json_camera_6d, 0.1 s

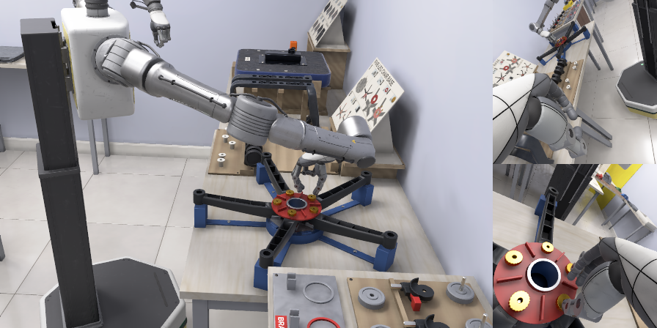R 185 74 1456, -4 89 46, -88 -25 40, 30, tips 15 28 134, 26 74 135, 6 74 135, -11 43 71. L -380 -515 2119, -4 89 46, -54 -40 74, 4, tips 17 -36 122, 19 -66 124, 7 -47 80, -11 -43 71. Base. Camera 1620, 4 -89 -46
{"right": {"position": [0.185, 0.074, 1.456], "rotation": [-0.468, 0.390, -0.793, -0.882, -0.251, 0.398], "gripper": 0.030, "thumb": [0.015, 0.028, 0.134], "index": [0.026, 0.074, 0.135], "middle": [0.006, 0.074, 0.135], "ring": [-0.011, 0.043, 0.071]}, "left": {"position": [-0.380, -0.515, 2.119], "rotation": [-0.843, 0.219, -0.491, -0.536, -0.404, 0.741], "gripper": 0.004, "thumb": [0.017, -0.036, 0.122], "index": [0.019, -0.066, 0.124], "middle": [0.007, -0.047, 0.080], "ring": [-0.011, -0.043, 0.071]}, "base": [0.000, 0.000, 0.000]}

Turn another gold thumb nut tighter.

{"right": {"position": [0.199, 0.090, 1.459], "rotation": [-0.452, 0.389, -0.802, -0.891, -0.238, 0.387], "gripper": 0.030, "thumb": [0.015, 0.028, 0.134], "index": [0.026, 0.073, 0.136], "middle": [0.006, 0.074, 0.135], "ring": [-0.011, 0.043, 0.071]}, "left": {"position": [-0.379, -0.515, 2.119], "rotation": [-0.843, 0.219, -0.491, -0.536, -0.403, 0.742], "gripper": 0.004, "thumb": [0.017, -0.036, 0.122], "index": [0.018, -0.065, 0.124], "middle": [0.007, -0.047, 0.080], "ring": [-0.011, -0.043, 0.071]}, "base": [0.000, 0.000, 0.000]}
